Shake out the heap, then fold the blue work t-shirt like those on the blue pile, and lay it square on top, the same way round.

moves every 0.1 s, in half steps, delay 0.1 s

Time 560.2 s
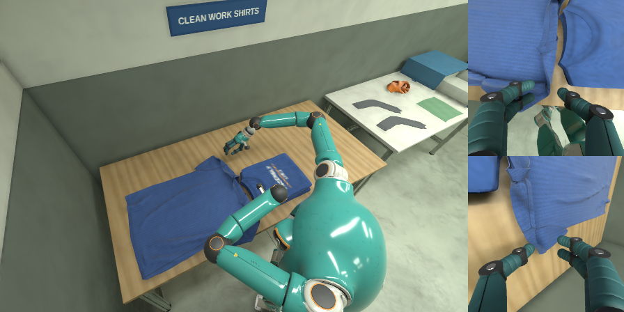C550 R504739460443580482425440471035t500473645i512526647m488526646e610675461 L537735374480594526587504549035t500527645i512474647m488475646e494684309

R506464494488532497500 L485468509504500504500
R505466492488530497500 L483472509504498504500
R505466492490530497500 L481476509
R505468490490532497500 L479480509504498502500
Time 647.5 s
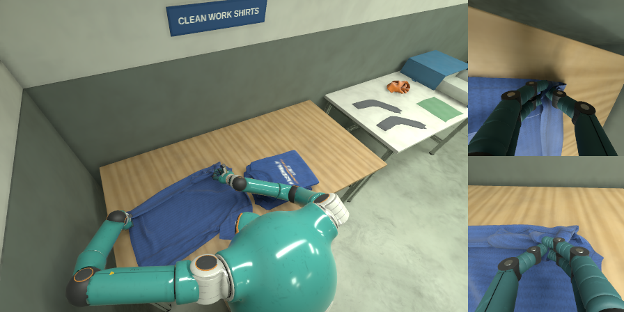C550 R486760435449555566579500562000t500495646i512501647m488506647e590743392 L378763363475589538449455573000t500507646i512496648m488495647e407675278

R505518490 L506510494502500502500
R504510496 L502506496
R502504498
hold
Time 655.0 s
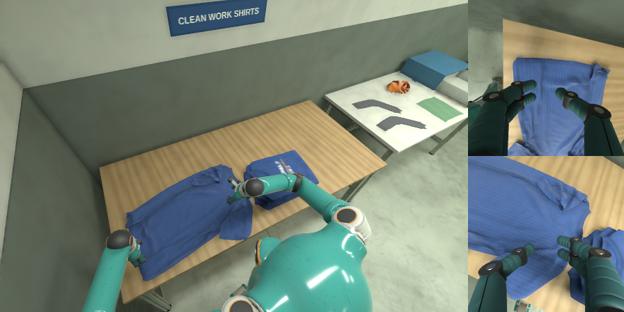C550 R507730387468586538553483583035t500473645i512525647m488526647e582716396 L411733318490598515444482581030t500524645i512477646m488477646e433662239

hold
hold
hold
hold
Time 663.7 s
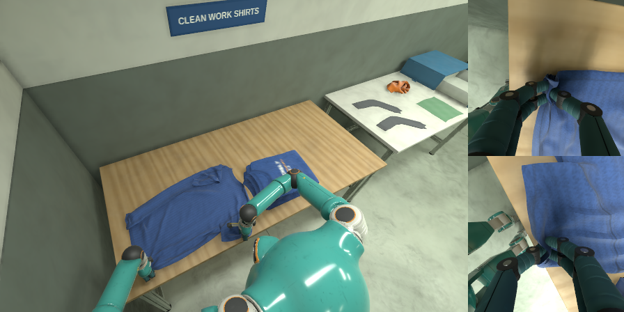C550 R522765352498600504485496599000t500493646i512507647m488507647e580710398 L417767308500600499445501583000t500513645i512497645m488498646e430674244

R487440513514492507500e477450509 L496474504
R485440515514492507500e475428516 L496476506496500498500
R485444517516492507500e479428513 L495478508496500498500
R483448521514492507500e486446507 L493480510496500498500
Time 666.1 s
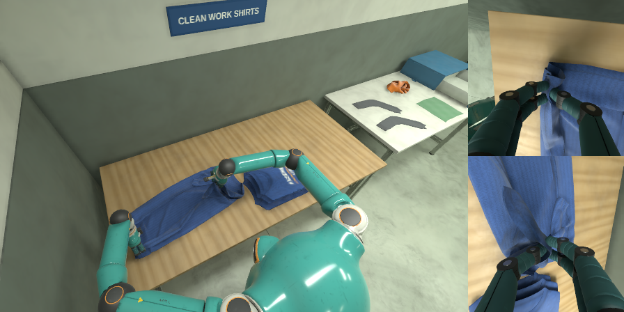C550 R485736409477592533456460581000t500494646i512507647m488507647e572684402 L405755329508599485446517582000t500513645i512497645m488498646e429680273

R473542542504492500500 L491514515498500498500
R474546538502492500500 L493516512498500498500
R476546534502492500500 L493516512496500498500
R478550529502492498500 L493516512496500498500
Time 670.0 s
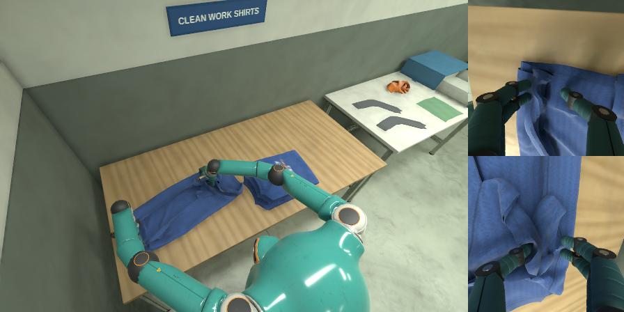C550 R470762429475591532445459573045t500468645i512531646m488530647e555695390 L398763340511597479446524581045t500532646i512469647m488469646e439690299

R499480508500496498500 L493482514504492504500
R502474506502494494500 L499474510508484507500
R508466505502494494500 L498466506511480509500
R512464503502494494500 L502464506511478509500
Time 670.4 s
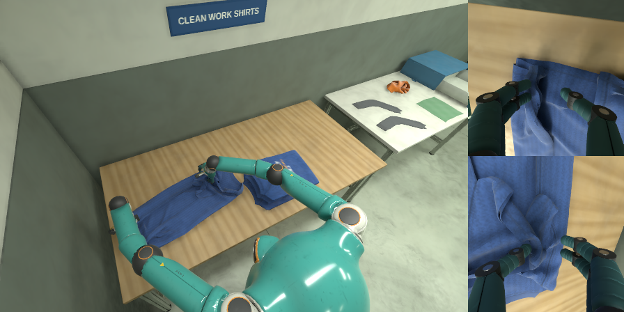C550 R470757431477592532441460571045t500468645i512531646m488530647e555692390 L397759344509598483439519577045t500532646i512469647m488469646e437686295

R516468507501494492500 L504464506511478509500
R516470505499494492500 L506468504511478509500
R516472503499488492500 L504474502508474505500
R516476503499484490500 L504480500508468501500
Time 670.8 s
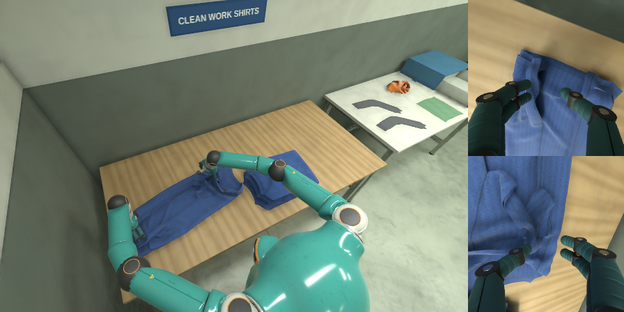C550 R474750432480593531436463567045t500468645i512531646m488530647e557688393 L398752345504600492426508567045t500532646i512469647m488469646e433680286

R518478507499482488500 L504482500506466502500
R518478507499482488500 L504484498506464502500e493480478
R520480505499482488500 L506484500506464502500
R522480505499482488500 L506484498506466502500
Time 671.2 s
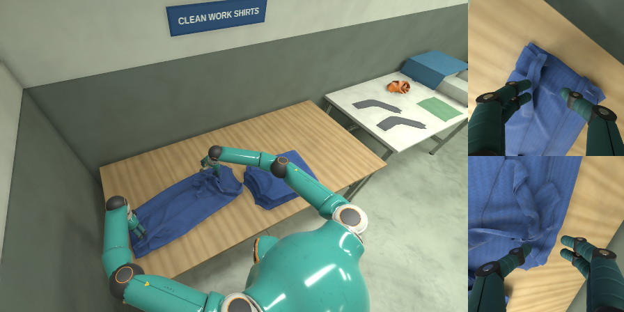C550 R478745433484594528424469558045t500468645i512531646m488530647e559685395 L399748345504600498411504545045t500532646i512469647m488469646e431677281

R524482504497480488500 L506484498506466502500
R524482506497480488500 L508484498506464502500
R526482506499482490500 L508486498506464502500
R528482504499482490500 L508488496506466500500
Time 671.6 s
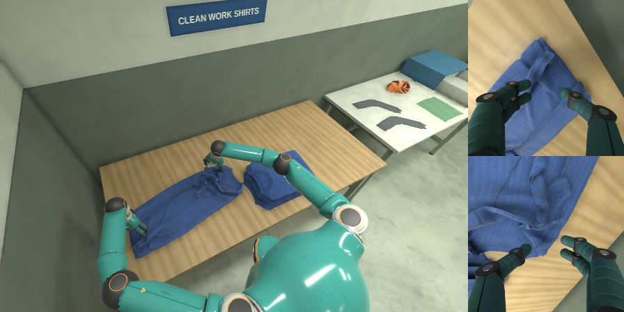C550 R483741434488596525414477546045t500468645i512531646m488530647e562682397 L400744344502600503402501520045t500532646i512469647m488469646e430674276

R530484506499482488500e515480511 L508490496506466500500
R528486506499482488500 L510490493506464502500
R530486506499482488500 L510490493506464502500
R534490506497482488500 L509492491506466502500
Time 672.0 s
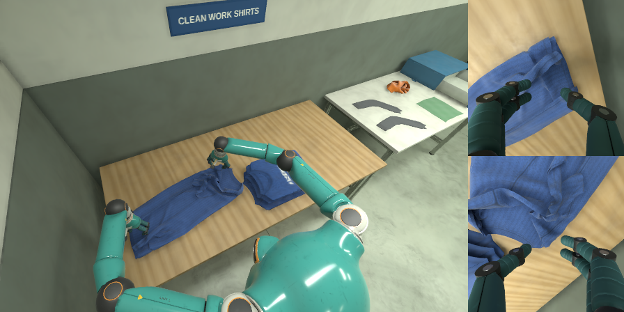C550 R489738435492597523407485534045t500468645i512531646m488530647e566679399 L402742343500600508400500493045t500532646i512469647m488469646e429672270

R534490506497482488500 L509494491506466502500
R534492506499482488500 L511494491506466502500
R532494504499482490500 L511496491504468500500
R530494504499486490500 L510498493504472500500
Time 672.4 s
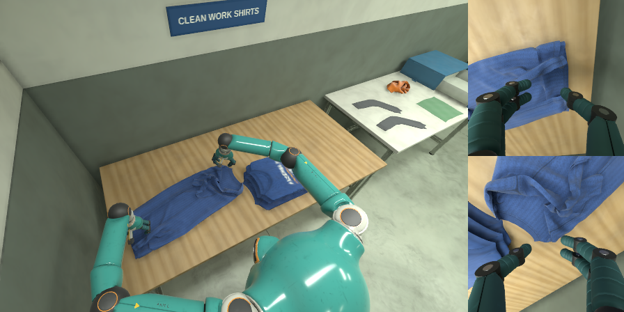C550 R497736436498598522402493521045t500468645i512531646m488530647e571677402 L404741342496599511405500468045t500532646i512469647m488469646e429670265

R522498503499490492500 L508500494504478500500
R516498503500492494500 L506500494502486500500
R510500501 L502500498500492500500
L500498500
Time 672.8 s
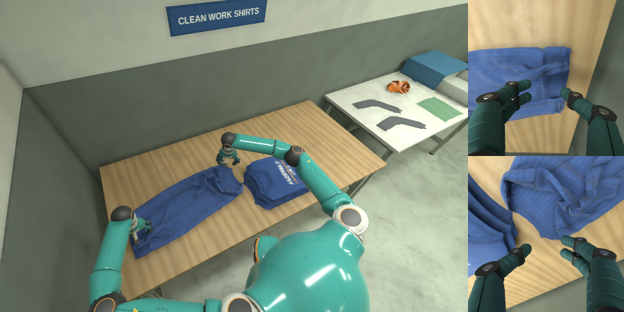C550 R502735437501598521401498513045t500468645i512531646m488530647e573677403 L406741340494599512411500454045t500532646i512469647m488469646e429669263

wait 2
L500500500
R502500500 L502500502
R506500502 L504500504 B501501502
R510500503 L506500508500502500500 B501501503
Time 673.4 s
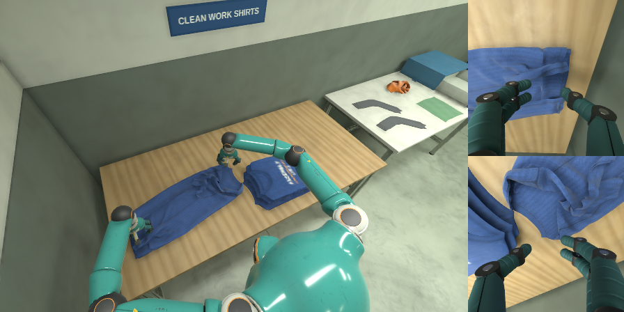C550 R502735437501598521401498513045t500468645i512531646m488530647e574677403 L406740340494599512411500454045t500532646i512469647m488469646e429669263

R512500503500502500500 L507502510 B502501505
R518500505 L509500511500502500500 B502502506
R522500507500504500500 L513500515500504500500 B502503507
R524500504500504500500 L515500517500504500500 B503503508
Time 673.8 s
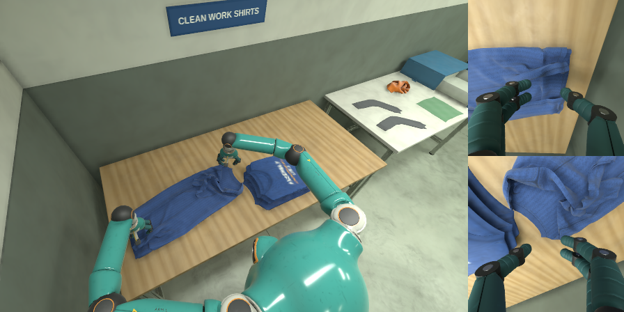C550 R502735437501598521401498513045t500468645i512531646m488530647e574677405 L406740340494599512411500454045t500532646i512469647m488469646e428670263

R528500504500504500500 L515500519500504500500 B504503510
R535500510500504500500 L517500523500504500500 B504503511
R539502510498506500500 L522502527500506500500 B504504512
R541500509498506500500 L524500527500506500500 B504504514
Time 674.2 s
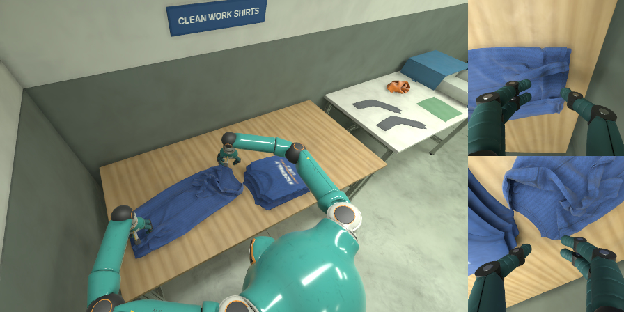C550 R502735437501598521401498513045t500468645i512531646m488530647e575677409 L406741341494599512411500454045t500532646i512469647m488469646e427670263

R543500509500506500500 L524498529500506500500 B504505515
R547500509500506500500e543492513 L526500532500506500500 B505505516
R551500511500506500500 L526500534500506500500 B506505516
R553500513500506500500 L528502536500506500500 B506505517
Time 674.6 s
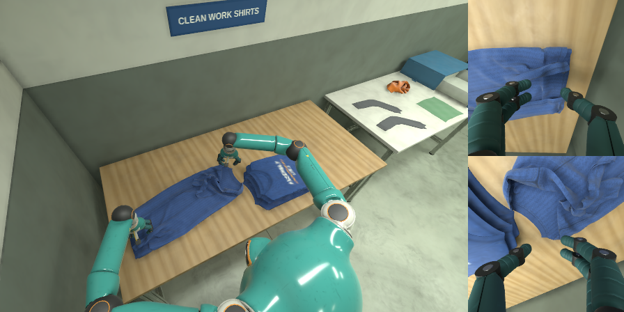C550 R502735437500598521401498513045t500468645i512531646m488530647e576676413 L406740340494599512411500454045t500532646i512469647m488469646e425671263

R555502513500508498500 L530500538502508500500 B506506519
R557500512500508498500 L532498538502508500500 B506507520
R559498512500508500500 L534498538500508500500e504496534 B507507520
R563500514498510500500 L535500542500508500500e504496538 B507507521
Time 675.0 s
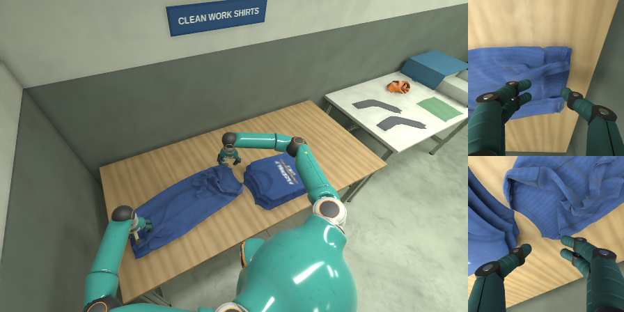C550 R502735437501598521401498513045t500468645i512531646m488530647e577676417 L406740340494599513411500454045t500532646i512469647m488469646e423671262

R567502514498510500500 L537502546500510500500 B507507522
R569502514500508500500 L539502546500510500500 B507507522
R569500514500508500500 L539498544500508500500 B508507523
R569500514500510500500 L539498546500508500500 B508507524
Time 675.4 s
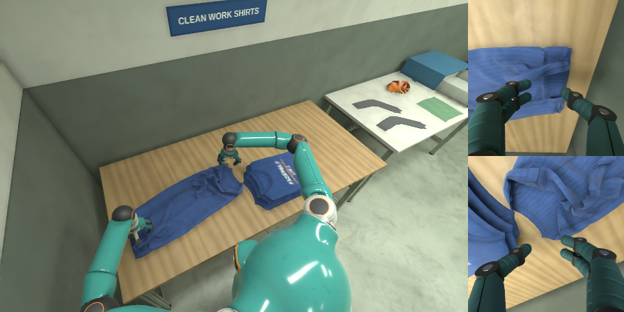C550 R503735437500598521401498513045t500468645i512531646m488530647e577674420 L406740341494599512411500454045t500532646i512469647m488469646e422672262

R569502516500510498500 L539500548500510500500 B508508524
R571500518500510498500 L541500548500510500500 B508508524
R573500515500510500500 L541500548500510500500 B508508524
R573500513498510500500 L541500548500510500500 B508508524
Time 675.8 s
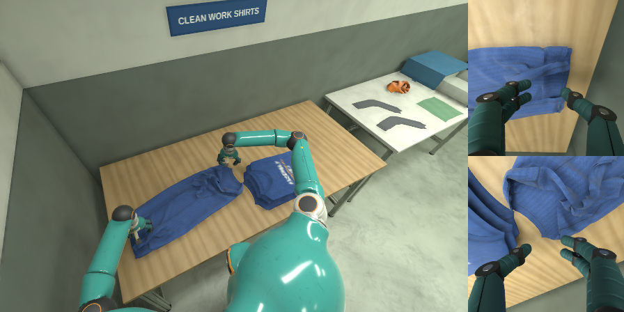C550 R502735437501598521401498513045t500468645i512531646m488530647e577671421 L406740341494599512411500454045t500532646i512469647m488469646e420673261

R573500515498510500500 L541500550500510500500 B508508524
R573500515500510500500 L541500550500510500500 B508508525
R573502515500510500500 L541500550500510500500 B508508525
R573500515500510498500 L541500548500510500500 B508508525
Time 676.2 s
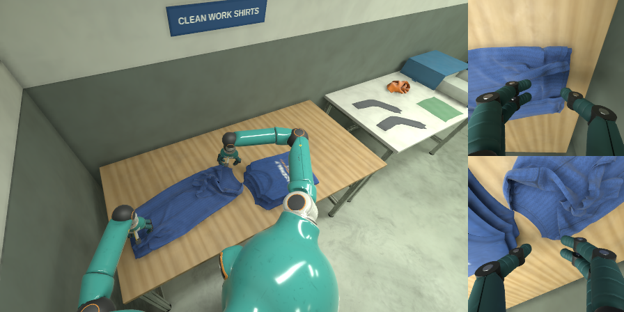C550 R502735437500598521401498513045t500468645i512531646m488530647e576667421 L406740341494599512411500454045t500532646i512469647m488469646e419674261

R573500515500510500500 L541500548502510500500 B508508524
R571500516500510500500 L541500548502510500500 B508508524
R571500516498510500500 L539500548500510500500 B508507524
R569500514498508500500 L539500546500508500500 B508507523
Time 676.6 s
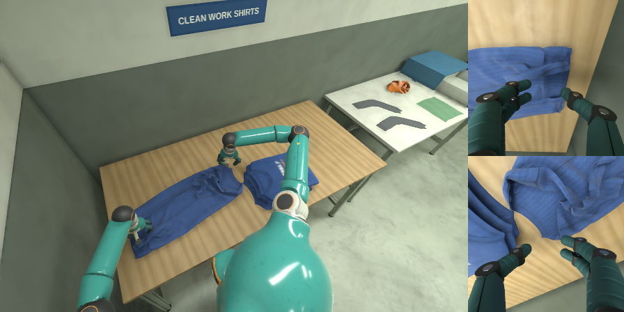C550 R502735437501598521401498513045t500468645i512531646m488530647e575661419 L406740341494599513411500454045t500532646i512469647m488469646e419674261

R569500514500508500500 L539500544500508500500 B508507523
R567500514500510498500 L537500544500510500500 B507507522
R563500514500510498500 L535500542500510500500 B507507522
R561500512500508500500 L537500542500508500500 B507507521
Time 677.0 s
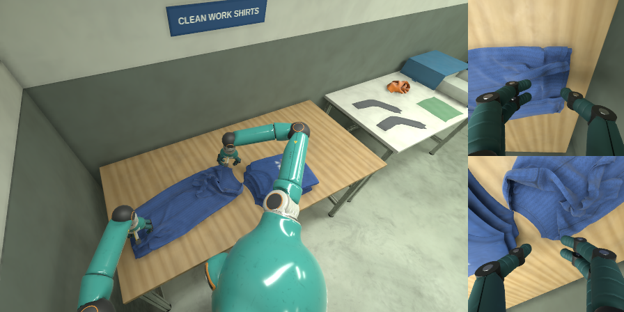C550 R502735437501598521401498513045t500468645i512531646m488530647e572654416 L406741341494599512411500455045t500532646i512469647m488469646e419675261

R561500512500508500500 L535500540500508500500 B507507520
R559500512500508500500 L532500538500508500500 B506507519
R555500511500508500500 L530498536500506500500 B506506518
R551500511500506500500e533482478 L528498534500506500500 B506505518
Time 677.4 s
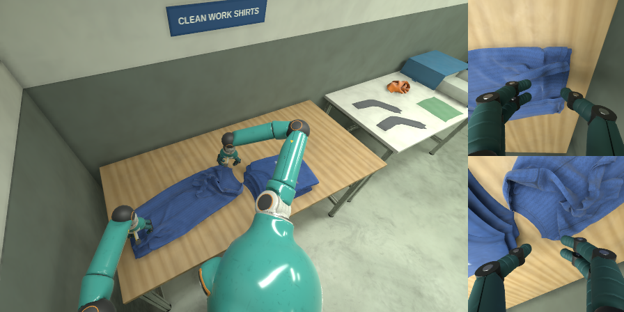C550 R502735437501598521401498513045t500468645i512531646m488530647e569647411 L406740341494599512411500454045t500532646i512469647m488469646e419675261

R549502513498506500500 L528500534500508500500 B505505517
R545502511498506500500 L526502530500506500500 B505505515
R545500507500506500500 L524502527500506500500 B505505514
R539498508502506500500 L520500525500506500500 B504504513
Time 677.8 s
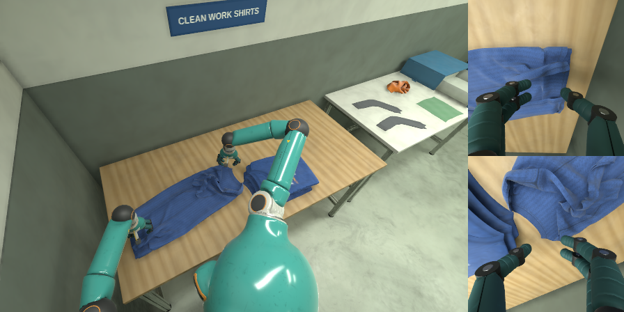C550 R502735437501598520401498513045t500468645i512531646m488530647e566643407 L406740341494599512411500454045t500532646i512469647m488469646e420675261

R535500510500506500500 L520500525 B504504512
R531500508500504500500 L519498523502504502500 B504503511
R528500506500504500500 L515500519502504502500 B503503510
R524500504 L511500515500504500500 B503503508
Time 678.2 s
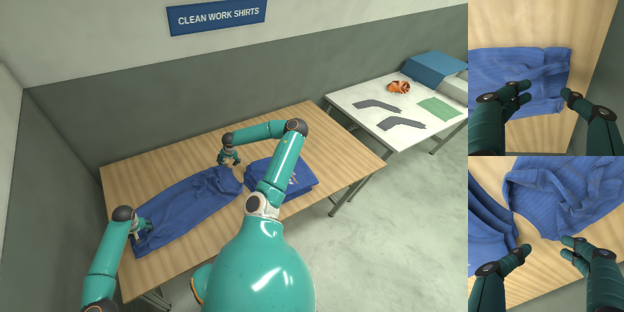C550 R502735437501598521401498513045t500468645i512531646m488530647e564641404 L405740341493599513411500454045t500532646i512469647m488469646e420675260

R520500505500502500500 L511500513 B502502507
R516500505 L511500511500502500500 B502502506
R512502503500502500500 L509502509500502500500 B501501504
R508500501 L504500506 B501501502
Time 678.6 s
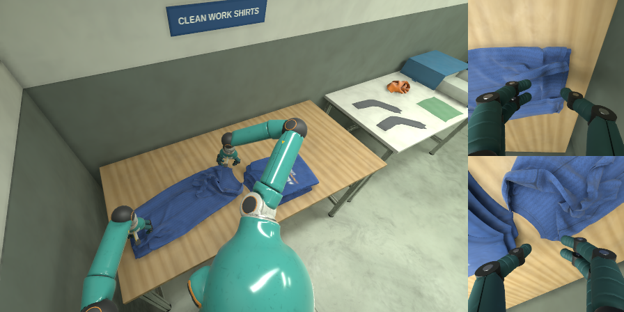C550 R502735437500598521401498513045t500468645i512531646m488530647e562639403 L405740340493599512411500454045t500532646i512469647m488469646e421676261

hold
hold
R500500500
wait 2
R488500495500498500500
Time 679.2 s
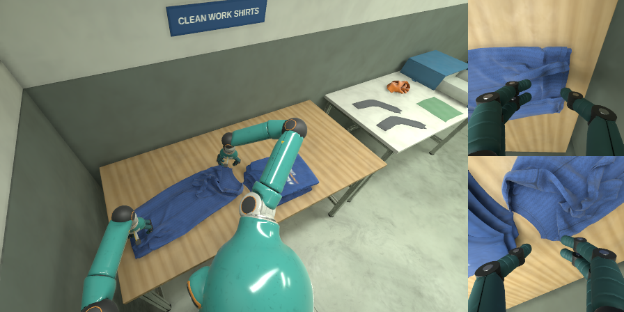C550 R502735437500598521401498513045t500468645i512531646m488530647e562639402 L405740341494599512411500454045t500532646i512469647m488469646e421676261

R471500488500494500500
R453500479498490500500 L500502500498498498500
R438502472498488500500 L500504498
R426504465498486498500 L500504498496498498500
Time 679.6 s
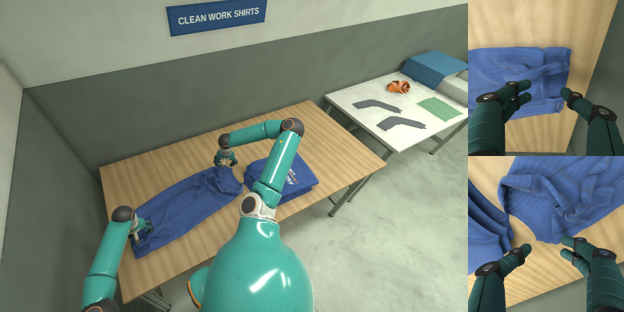C550 R494735434499598520400498507045t500468645i512531646m488530647e558642407 L406741340494599512412500453045t500532646i512469647m488469646e421676261

R417504459498484498500 L500504496496496498500
R415504459498484500500 L502506498496496498500
R415506457498484500500 L500508496
R415508457498484500500 L500508496498498498500
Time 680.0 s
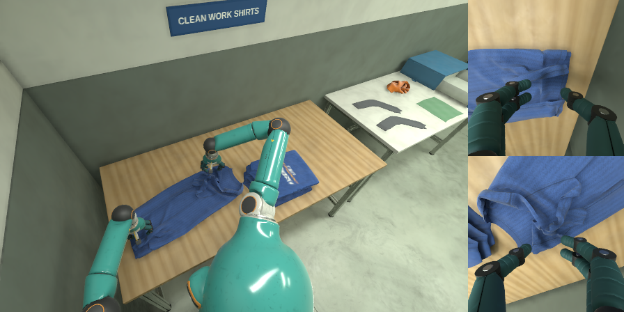C550 R476736425498598519400499496045t500468645i512531646m488530647e545651415 L406742340495600509413500451045t500532646i512469647m488469646e422676262

R415508457498484500500 L500508496496496498500
R417508457498482500500 L502508496496496498500
R417508457498482500500 L502508496496498498500
R417510457498484498500 L502510494496498496500
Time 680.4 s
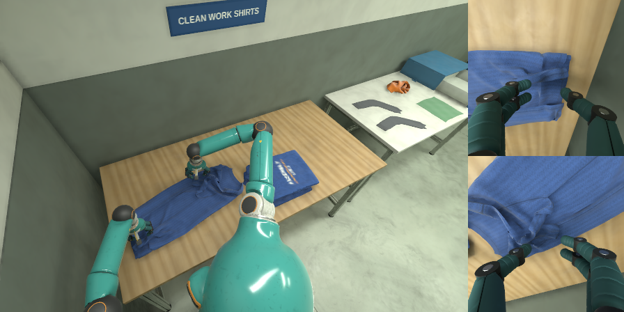C550 R458738416496599516401499483045t500468645i512531646m488530647e529662420 L406744339496600506414500449045t500532646i512469647m488469646e422677263

R417512457498484500500e414538501 L502512496
R417512455498484500500 L500512496498498498500
R419510457498482500500 L500510494496496498500
R419512457498482500500 L502510494496496498500
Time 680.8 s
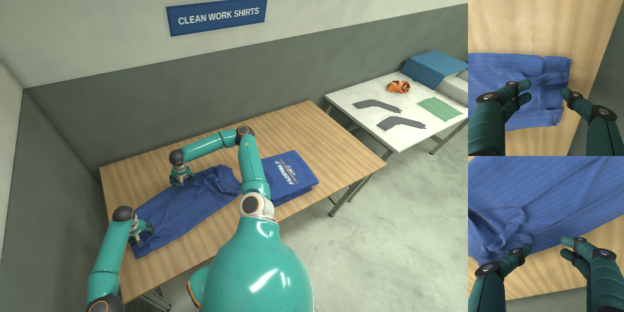C550 R439741406495599514404499471045t500468645i512531646m488530647e511670420 L406746338498600504415500448045t500532646i512469647m488469646e423679264

R419514455498484500500 L502512496
R419514453498486500500 L502512494498498498500
R421516455498488498500 L501512492
R421518455496490498500 L501514492
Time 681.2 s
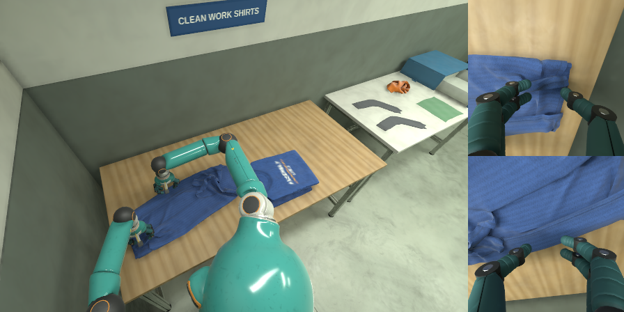C550 R422744396494599511408499460045t500468645i512531646m488530647e493677414 L406748336499600501416500446045t500532646i512469647m488469646e423680264

R421522455496492498500 L502516494
R423526453498492498500 L502518494
R423528453498490498500 L501518492
R423528453496490500500 L503518490
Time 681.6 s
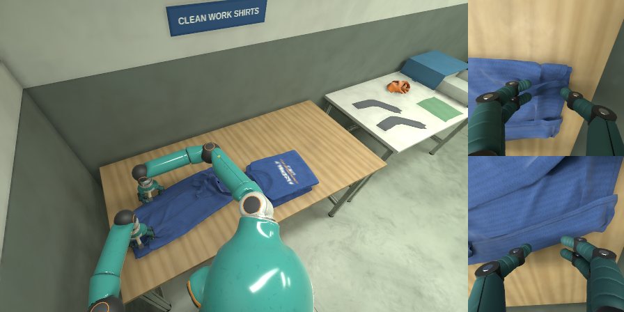C550 R405749386496600508411500454045t500468645i512531646m488530647e476684403 L407752335499600501416500446045t500532646i512469647m488469646e422682262

R423530453496490500500 L503520490
R431528456498492500500 L503520492
R441526462498494498500 L502516494
R456518473498494500500 L502512496
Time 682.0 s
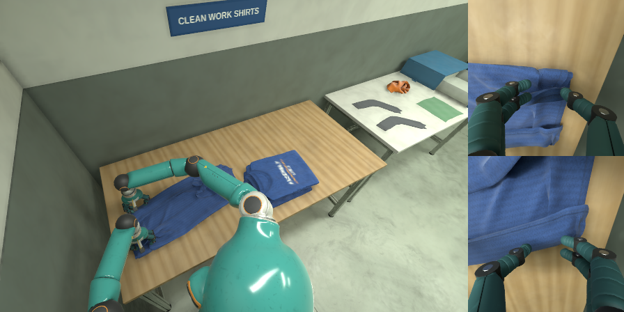C550 R389755377497600505414500448045t500468645i512531646m488530647e462688388 L407756333499600501416500446045t500532646i512469647m488469646e421684261

R471514480 L502508496
R485506491 L500504498
R494502498500500500500
hold
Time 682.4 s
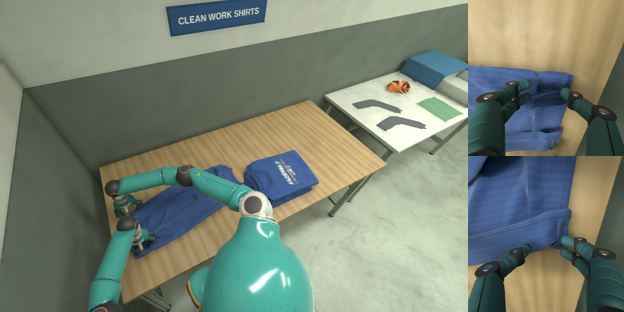C550 R383758373497600504416500447045t500468645i512531646m488530647e458689382 L407758332499600501416500446045t500532646i512469647m488469646e421684260

hold
R502502500 L500504500
R504506502 L500506500
R506512504 L500510502
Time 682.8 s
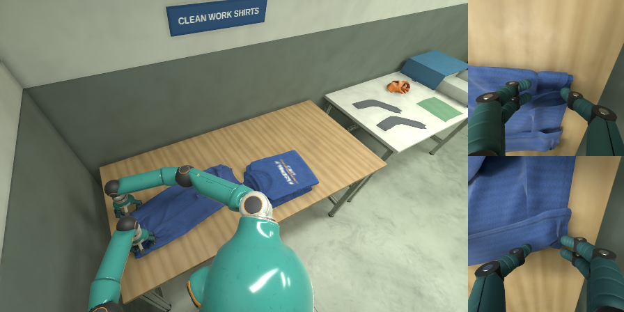C550 R384758373497600504416500446045t500468645i512531646m488530647e459690383 L407758332499600501416500446045t500532646i512469647m488469646e421685260

R506514504e504500508 L500514502
R506518502 L500518502
R506520502 L500518502
R506522502 L500518502
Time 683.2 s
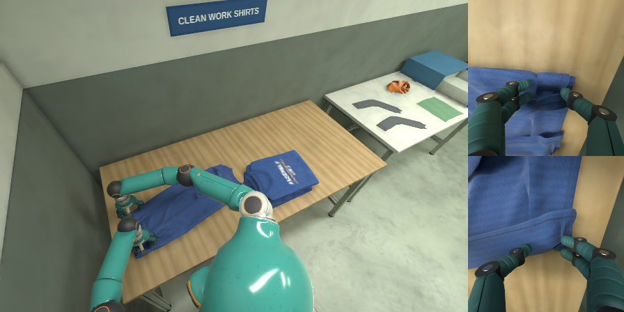C550 R385762374497600504416500446045t500468645i512531646m488530647e459691384 L407762332499600501416500446045t500532646i512469647m488469646e422687261

R504520502 L498520500
R502522500 L498520500
R500522500 L500518500
R500520500 L500516500
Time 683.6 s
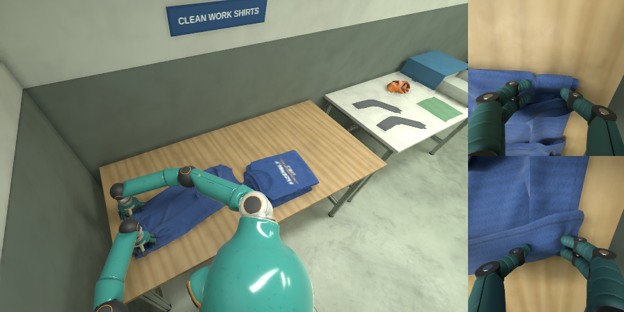C550 R386766374497600504416500446045t500468645i512531646m488530647e460693383 L407766333499600501416500446045t500532646i512469647m488469646e423689262

R500516500 L500514500
R500514500 L500510500
R500510500 L500508500
R500508500i500500501
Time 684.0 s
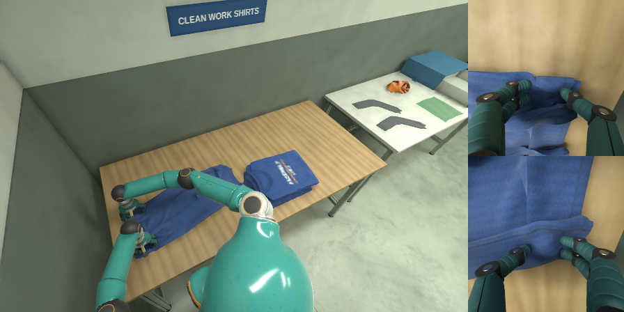C550 R386769374497600504415500447044t500468645i512530646m488530646e460695383 L407768333499600501416500446045t500532646i512469646m488470646e423691262

Rm500501500
Ri500501501
Li500500501
hold
Rt500505500i500496501m500496500 Lt500495500i500504501m500504501
R500506502 L500506498
Rt500505500m500496500 Lt500495500i500505500m500505500
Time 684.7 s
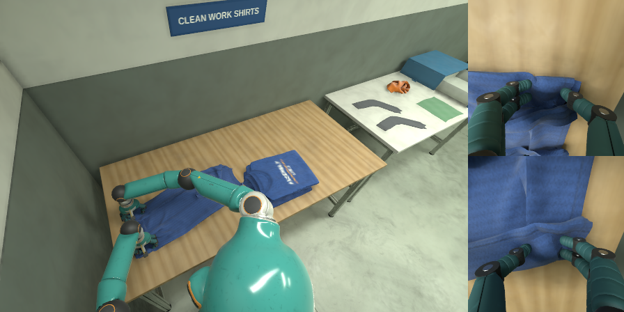C550 R386769374497600504415499447041t500470645i512529646m488528646e460695383 L407768333500600502416501446042t500530646i512471647m488471647e423691262

Rt500505500i500495500m500496500 L498508498t500495500i500505500m500506500
Rt500505500i500495500m500496500 Lt500495500i500505500m500506500
Rt500505500i500495500m500496500 Lt500495500i500505500m500505500
Rt500505500i500495500m500496500 Lt500494500i500505500m500506500
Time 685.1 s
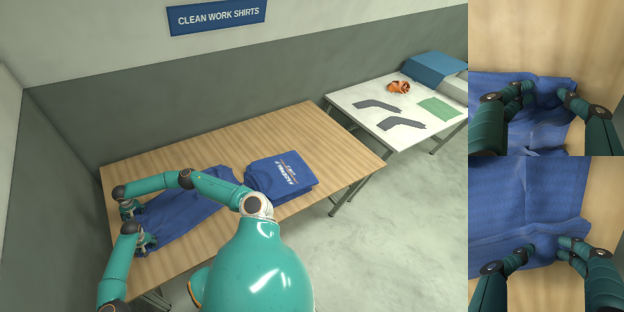C550 R386769374497600504416499447032t500475646i512526647m488524646e460695383 L408768333500600502416501446033t500525646i512475646m488476647e423691262

Rt500505500i500495500m500496500 Lt500494500m500506500
Rt500506500i500495500m500496500 Lt500494500i500504501m500506500
Rt500506499i500500501m500496500 Lt500494500i500504501m500506500
Rt500506499i500501500m500496500 Lt500494499i500504500m500506499
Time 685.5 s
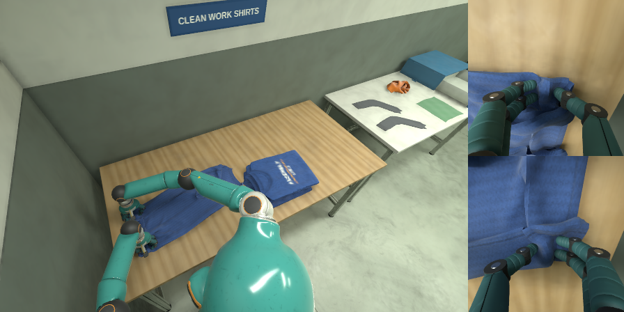C550 R386769374497600504416499447024t500480646i512523646m488520646e460695383 L408768333499600502416500446023t500520646i512478647m488481647e423691262

Rt500506499m500496500 Lt500494500i500505500m500506500
Rm500495500 Lt500494500i500505500m500506500
Rt500505500m500495500 Lt500494500i500505500m500506500
Rt500505500i500501501m500495500 Lt500493499i500505500m500507499
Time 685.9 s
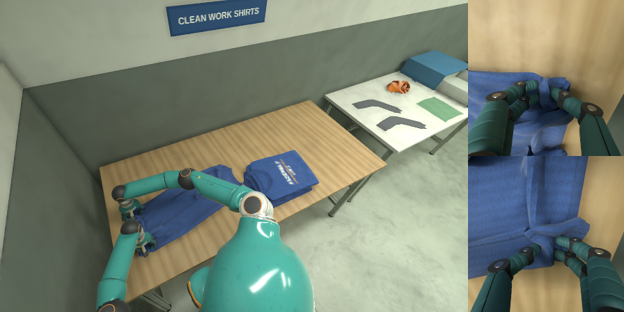C550 R386769374497600504416499447019t500484646i512524646m488517647e460695383 L408768333499600502416500446014t500515646i512482647m488486647e423691262

Rt500505500m500494500 Lt500498499i500505500m500507499
Rt500506500m500494500 Li500505500m500507499
Rt500507499m500493499 Li500501500m500507499
Rt500503499m500493499 Lm500507499
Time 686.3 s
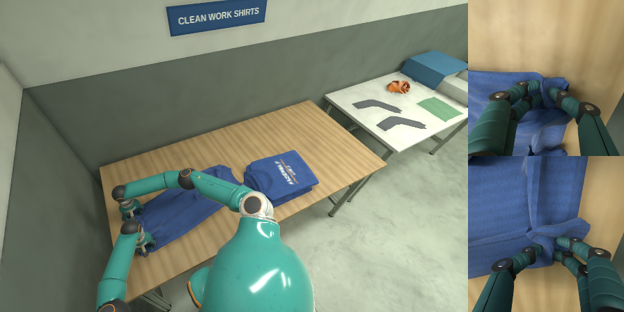C550 R386769374497600504416499446014t500487647i512524646m488514648e460695383 L408768333499600502416500446010t500514646i512484647m488490648e423691262

Rm500492499 Lm500505499
Lt500488495i500509497m500510495
Rm500495499 Lt500478489i500517494m500518491
Rt500514494i500492498m500489495 Lt500472483i500522490m500523487
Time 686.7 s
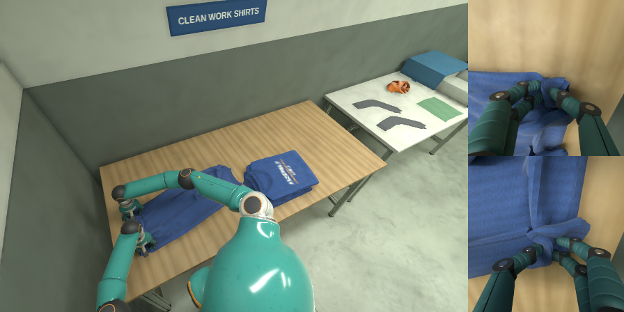C550 R386769374497600504416499446013t500487647i512524646m488510648e460695383 L408768333499600502416500446003t500511645i512488645m488493647e423691262

Rt500524487i500484495m500481490 Lm500522488
Rt500530483i500479493m500476487 Lt500475485i500518492
Rt500526484
hold
